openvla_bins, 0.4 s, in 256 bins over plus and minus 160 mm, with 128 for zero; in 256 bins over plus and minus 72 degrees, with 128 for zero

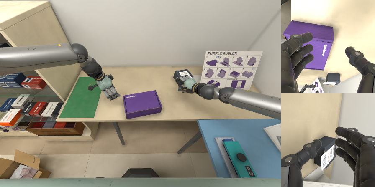R 269 -74 768, -30 -28 91, -18 -92 -35, 25, tips 0 -22 145, 23 22 146, 0 21 147, -23 21 147. L -168 -10 706, 29 52 80, -32 -74 59, 61, tips 0 42 145, 23 -36 147, 0 -36 147, -23 -36 147. Base. Head 0 50. Camera 693, 0 -64 -77

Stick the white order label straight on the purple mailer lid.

194 121 157 134 131 135 52 128 128 128 128 128 128 128 128 128 128 128 128 123 132 127 127 107 129 108 128 126 128 128 126 129 128 125 129 128 126 129 128 128 128 128 128
